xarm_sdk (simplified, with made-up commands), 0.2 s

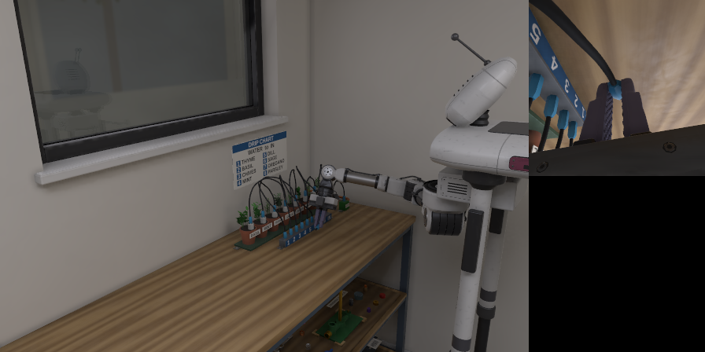R 779 -136 929, -4 43 -90, -99 -12 -2, 11. Base. Camera -129 1343 1660, 60 -75 -28, -78 -62 -3
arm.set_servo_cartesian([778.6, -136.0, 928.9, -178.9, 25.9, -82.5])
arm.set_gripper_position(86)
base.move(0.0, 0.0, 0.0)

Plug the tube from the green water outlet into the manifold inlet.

arm.set_servo_cartesian([762.0, -153.8, 943.7, -179.3, 16.3, -71.6])
arm.set_gripper_position(0)
base.move(0.1, 0.1, 0.0)
